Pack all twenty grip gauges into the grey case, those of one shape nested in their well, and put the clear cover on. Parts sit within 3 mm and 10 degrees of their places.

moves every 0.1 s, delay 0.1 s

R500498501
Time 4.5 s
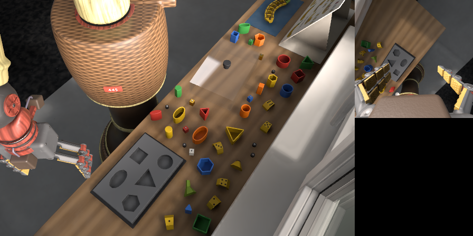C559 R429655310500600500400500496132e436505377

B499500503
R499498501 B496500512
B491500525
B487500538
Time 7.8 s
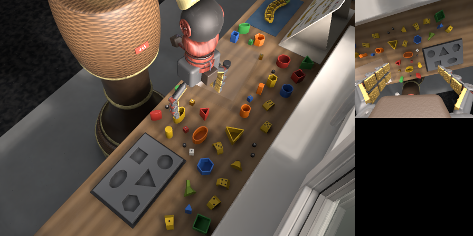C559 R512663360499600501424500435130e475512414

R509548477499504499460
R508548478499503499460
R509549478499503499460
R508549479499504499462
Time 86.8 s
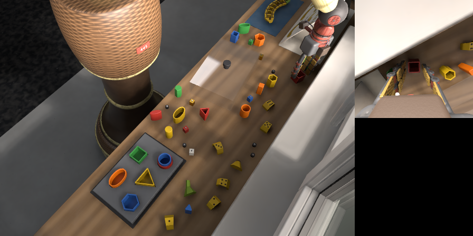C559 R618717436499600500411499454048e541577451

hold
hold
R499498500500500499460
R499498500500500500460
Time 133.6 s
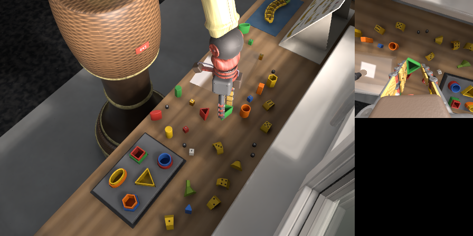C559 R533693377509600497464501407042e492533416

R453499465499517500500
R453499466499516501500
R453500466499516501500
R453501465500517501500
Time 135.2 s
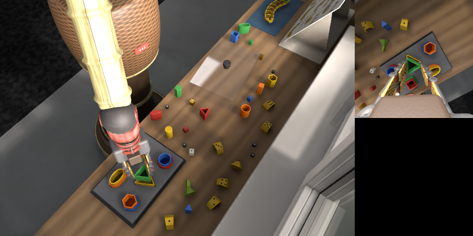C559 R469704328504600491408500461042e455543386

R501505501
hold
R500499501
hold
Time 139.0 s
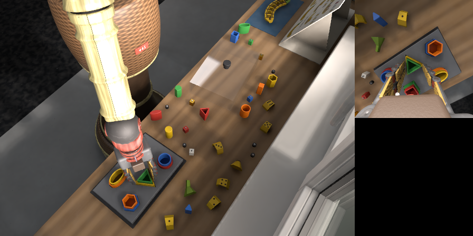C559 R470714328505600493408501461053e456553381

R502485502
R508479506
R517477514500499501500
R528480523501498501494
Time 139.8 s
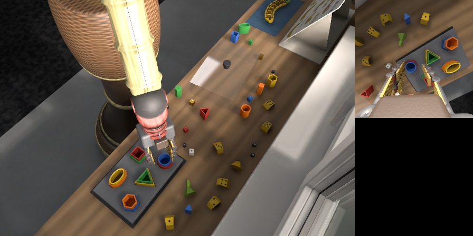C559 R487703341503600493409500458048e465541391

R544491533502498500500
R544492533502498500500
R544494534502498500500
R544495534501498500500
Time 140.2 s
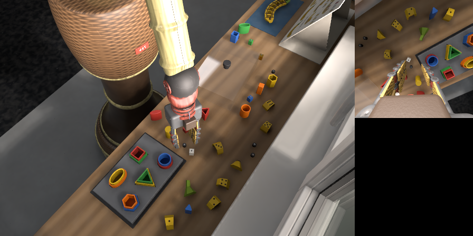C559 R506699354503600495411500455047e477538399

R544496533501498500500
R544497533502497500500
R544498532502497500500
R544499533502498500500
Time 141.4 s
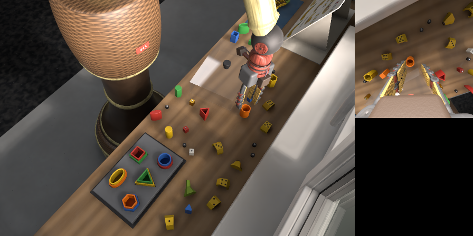C559 R558704393499600499415499447047e511544423

R503514503
R500511500
R497507500
R499502500
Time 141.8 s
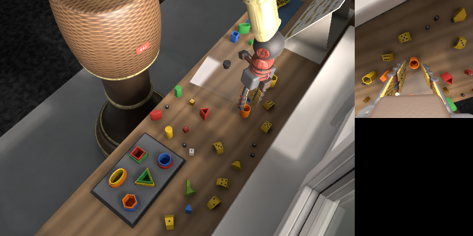C559 R560710394499600500415500447047e514550423

hold
hold
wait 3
R498498499
R497498499
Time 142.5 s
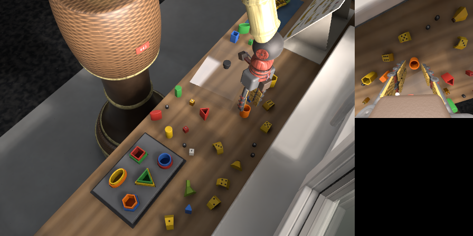C559 R560710394500600500415500447047e515551423

hold
R498499500
hold
hold
hold
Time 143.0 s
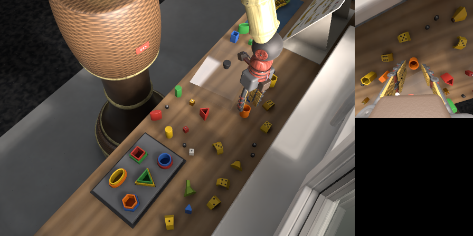C559 R560711394500600500415500447047e514551422

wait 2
R499502500
R499507500500501500500
R499511500
R499510500
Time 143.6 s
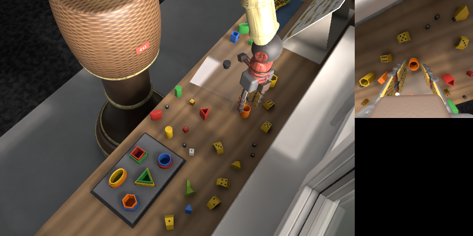C559 R560713394500600500415500447047e515552422

R499507500
R498503501
R498501501
hold
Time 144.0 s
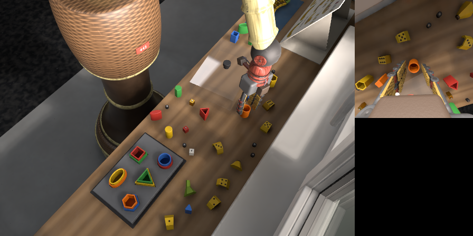C559 R560716394500600500415500447047e516555421

R499498500
R499498500500500500460
R499498500500500500460
R499498500500500499460
hold
R498498500500500500500
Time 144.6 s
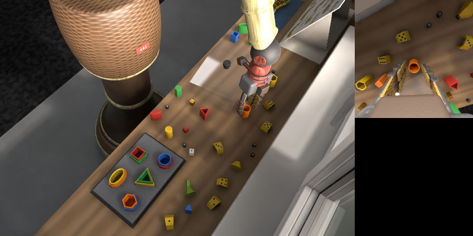C559 R560716394500600500415500447047e516555421

R498498500500500500460
R499498500500500500461
hold
hold
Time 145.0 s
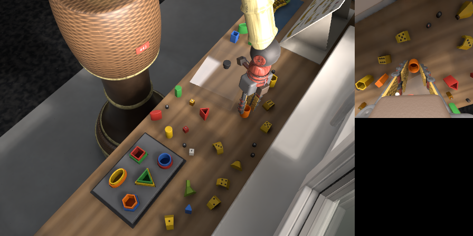C559 R560716394500600500415500447033e516555421

hold
R499497500
R499490500
R498480500
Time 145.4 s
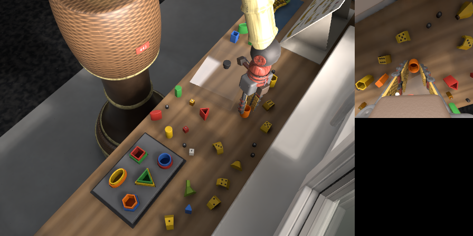C559 R560716394500600500415500447033e516555421

R497472499
R493469497
R484472490
R473477482
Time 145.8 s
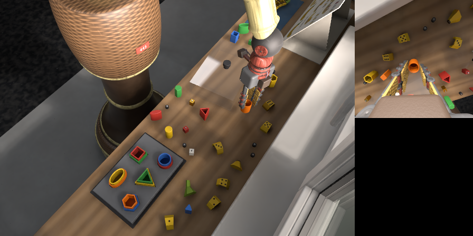C559 R559705393500600500415500447033e513547423

R463481476501499500500
R458483472
R455485470500499501500
R455487471499499501500
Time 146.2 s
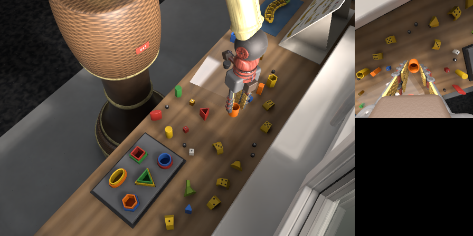C559 R544698383501600501415501447033e503539418

R455489471499499501500
R454491470
R453493470500499501500
R454494469
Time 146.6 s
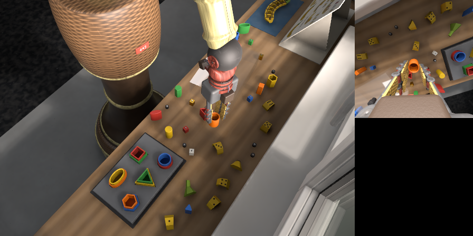C559 R525694370501600500416501446033e491535411

R454495469500499501500
R454497469499499501500
R454499470499498500500
R455501471
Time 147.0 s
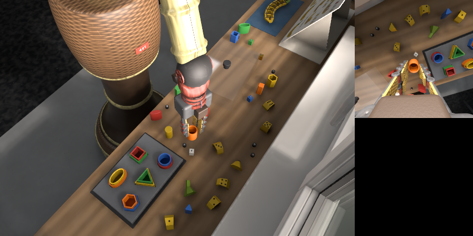C559 R507693357501600500417501444033e480533403

R457503472
R461506474
R470510480499499501500
R481513488
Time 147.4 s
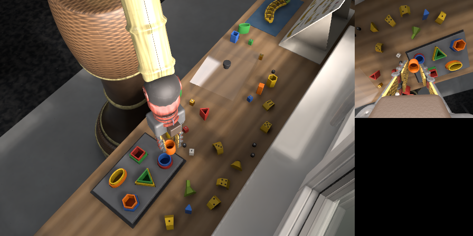C559 R490695346501600500418501443033e469535396

R491514495
R498513500
R500509502
R500505502
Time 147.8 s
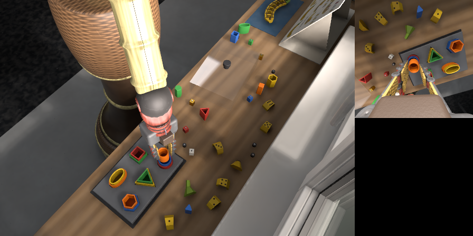C559 R486701343500600500418500443033e467540392

R500500500500500500500
hold
hold
hold
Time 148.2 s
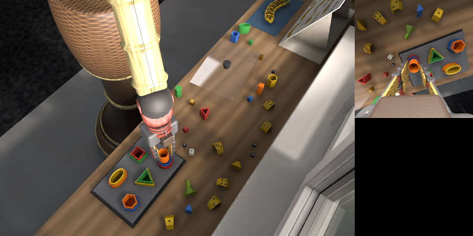C559 R486702343500600500418500443033e467541391

hold
hold
R501499502
R501499503
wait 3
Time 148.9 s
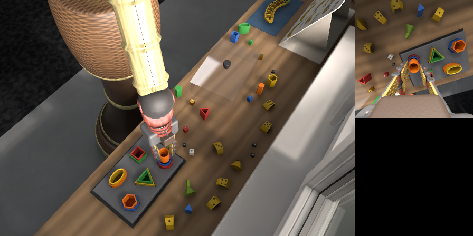C559 R487703344500600500418500443033e467541391

R500498501
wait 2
R500499501
R500501501
R500503501
R500506501
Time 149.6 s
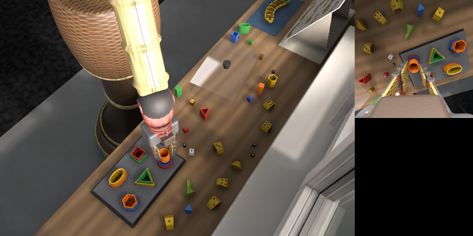C559 R487703344500600500418500443033e468542391

R500509501
R499511501
R500513501
R500513501
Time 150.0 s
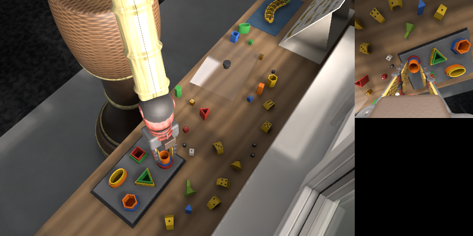C559 R487708343500600500418500443033e468545389

R500510502
R500505501
hold
hold
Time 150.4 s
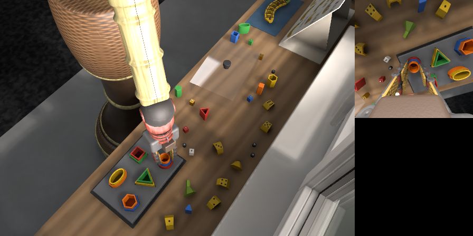C559 R487712344500600500418500443033e469549387

hold
R500498501500500500512
hold
hold
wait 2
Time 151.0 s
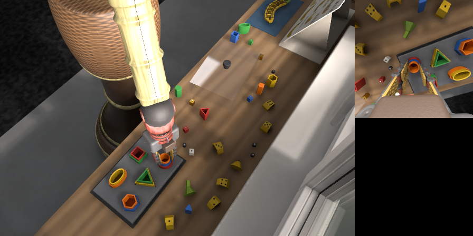C559 R487712343500600500418500443033e469549387

hold
hold
R499499502
R501494503
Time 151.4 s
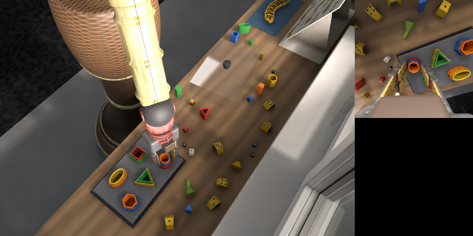C559 R487712343500600500418500443045e469549387

R503485504
R512478510
R523478521
R534481530
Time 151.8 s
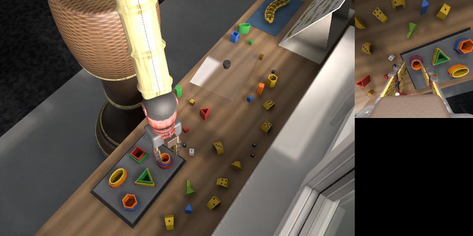C559 R490706346500600500418500443045e470545390

R541484535500499500500
R544486537
R545489538
R545490538501499500500
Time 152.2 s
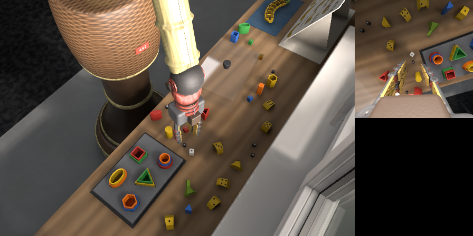C559 R507700360500600499419499442045e479538400

R545492538
R545493537
R544495538501499499500
R544495538
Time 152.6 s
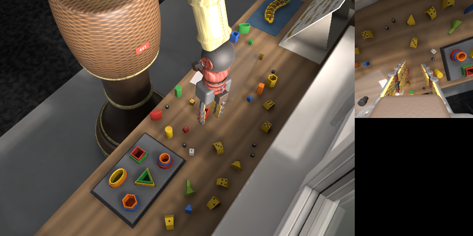C559 R526698376499600499419499441045e491536410

R544496538
R545497538500499499500
R545498538
R545498537501499499500
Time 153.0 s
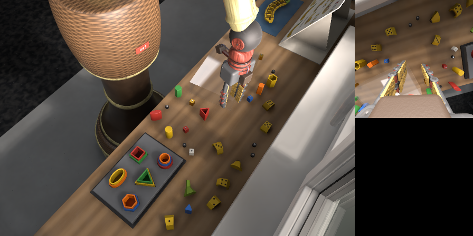C559 R544697391499600499420499440045e502536421

R544500537
R545501537501499499500
R544502538
R544503537
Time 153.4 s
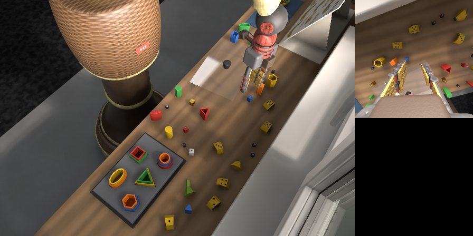C559 R563698407499600499421499439045e512539431

R544505537501499499500
R543508536
R541510534500499499500
R534513528
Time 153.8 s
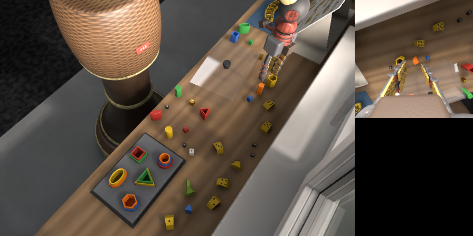C559 R582701422499600500421499438045e522545441

R524514520
R513515511
R504514504
R499511501
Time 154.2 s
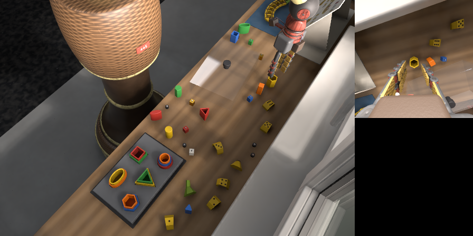C559 R591707430499600499421499438045e528553447

R498506500
R498503500
hold
hold
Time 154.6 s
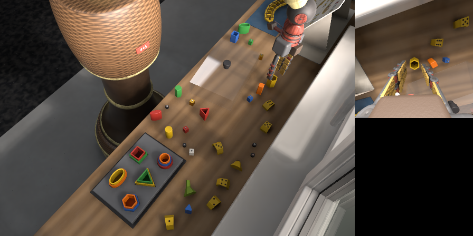C559 R591710430500600500421500438045e530556446

hold
hold
Re507504497
hold
hold
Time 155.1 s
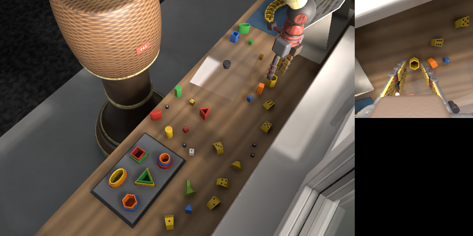C559 R591711430500600500421500438045e530556446

hold
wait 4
R498498499
R497498499
hold
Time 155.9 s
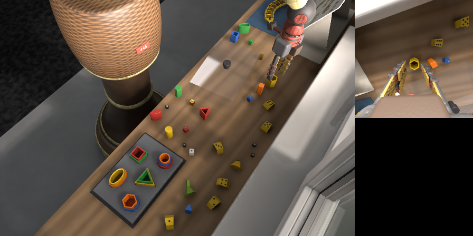C559 R591711430500600500421500438045e530556446

hold
hold
R498502500500499500500
R498507499
R497510499
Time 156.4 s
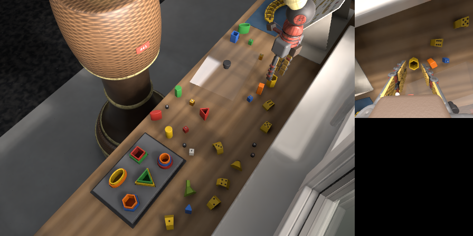C559 R590711429500600500422500438045e530556446

R498510500
R498507500
R499504500
hold
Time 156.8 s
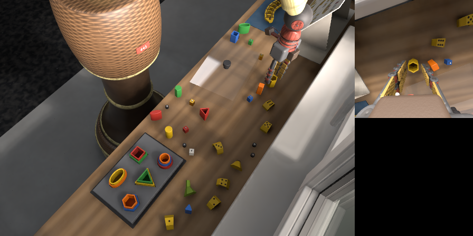C559 R590716429500600500422500437045e531560445

hold
R498498501500500500460
R498498501500500500460
R499498500500500500460
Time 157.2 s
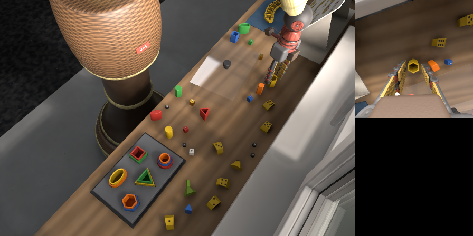C559 R590716429500600500422500437045e531561445

hold
R499498500500500500460
R498498500500500500462
hold
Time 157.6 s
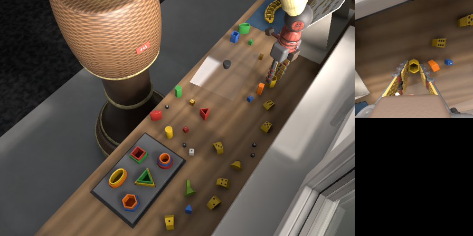C559 R590716429500600500422500437032e531561445

hold
hold
hold
R499497500
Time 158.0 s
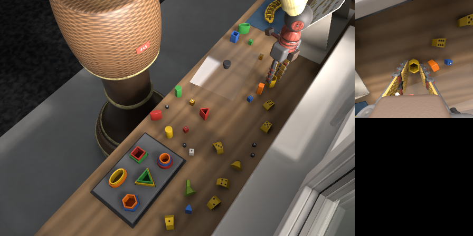C559 R590716429500600500422499437031e531561445

R499488500
R499478500
R499467500
R496464498
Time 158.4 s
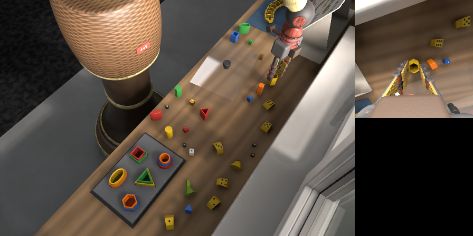C559 R590711429500600500422500437031e530557446

R488467491
R478474481501501500500
R468480471501502500500
R462482465500503500500
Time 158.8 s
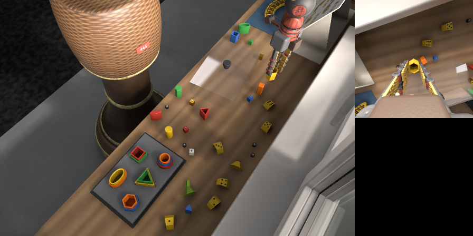C559 R584699424501600500421501438031e525547444

R457485463500503501500
R456487462500503501500
R457489462
R457490462499502501500
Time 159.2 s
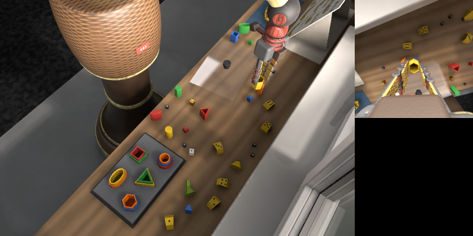C559 R567694408501600501419501441031e515538435

R456491462499503501500
R457492461499503500500
R457493461499503500500
R456494461
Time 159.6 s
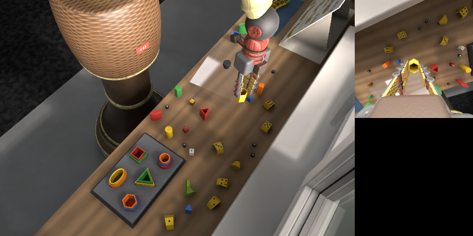C559 R550691392501600500417501444031e504533425

R456494461500502501500
R456495461500503501500
R456496461499503501500
R456496461499503501500
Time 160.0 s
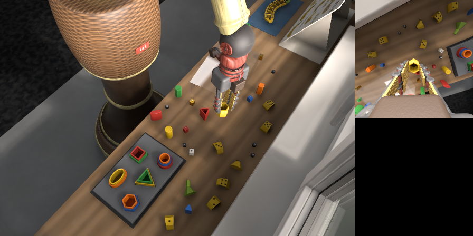C559 R533689376501600501415501447031e494531416

R456496461
R457497460499503500500
R457498460499503500500
R456499460500503501500
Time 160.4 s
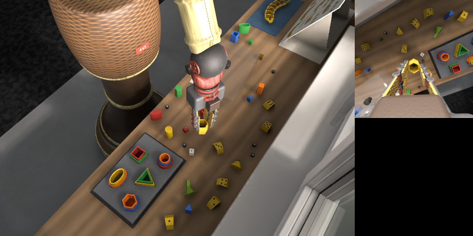C559 R515688360501600500413501451031e483530407

R456499461500502501500
R457500461499502501500
R457501461499503501500
R457501460499503501500
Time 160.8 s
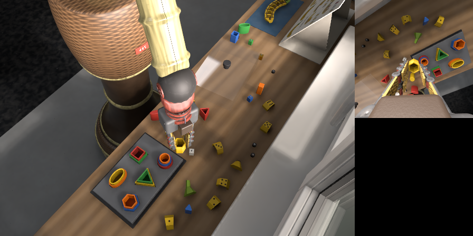C559 R497689343501600501411501454031e472532398

R457502461499503500500
R458503461499503500500
R458505462
R458506462499502501500
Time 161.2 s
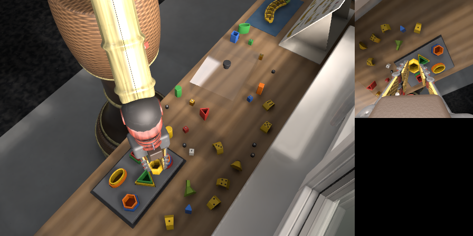C559 R480690327501600501410501457031e462537389

R460509464499502501500
R464510467499503501500
R473513476
R482514484
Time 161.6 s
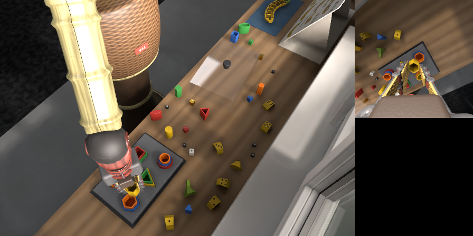C559 R464695312500600501408501461031e452545380

R492515493
R498513499
R501509502
R501504502
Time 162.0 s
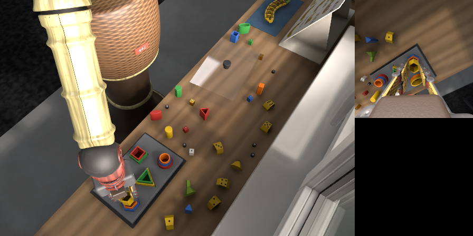C559 R460701309500600501408500461031e450552377

hold
hold
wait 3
R501499502
hold
